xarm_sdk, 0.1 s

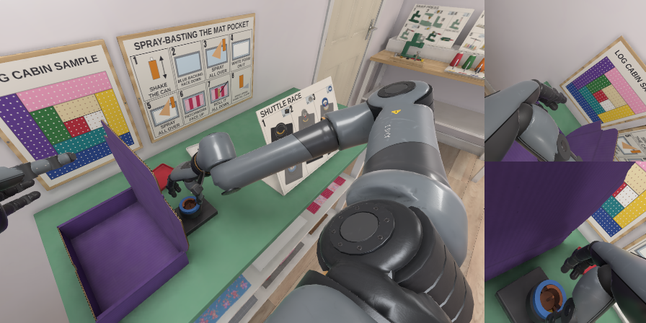R 527 -235 96, 2 1 -100, 93 36 2, 64, tips 17 6 123, 27 87 125, 6 88 125, -13 40 66. L 531 -6 350, 53 -78 -32, -65 -62 43, 96, tips 17 13 122, 29 -106 123, 6 -107 125, -18 -107 121. Base. Camera 111 -58 604, 54 -52 -66, -69 -72 0
right.set_servo_cartesian([527.2, -235.5, 96.3, 178.9, 0.1, 111.2])
right.set_gripper_position(570)
right.move_thumb(16.9, 6.5, 123.5)
right.move_index(27.2, 87.3, 125.1)
right.move_middle(5.6, 87.5, 124.8)
right.move_ring(-13.1, 40.2, 66.3)
left.set_servo_cartesian([530.8, -5.5, 349.5, 127.2, -57.7, 1.7])
left.set_gripper_position(850)
left.move_thumb(16.9, 12.6, 122.0)
left.move_index(29.1, -106.0, 123.5)
left.move_middle(5.6, -106.9, 124.6)
left.move_ring(-18.0, -107.0, 121.0)
base.move(0.0, 0.0, 0.0)

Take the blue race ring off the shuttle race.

right.set_servo_cartesian([526.9, -235.1, 92.1, 179.1, -0.2, 111.1])
right.set_gripper_position(568)
right.move_thumb(16.5, 6.3, 123.5)
right.move_index(27.2, 87.6, 124.9)
right.move_middle(5.6, 87.4, 124.8)
right.move_ring(-13.2, 40.2, 66.4)
left.set_servo_cartesian([530.7, -5.6, 349.5, 127.2, -57.7, 1.7])
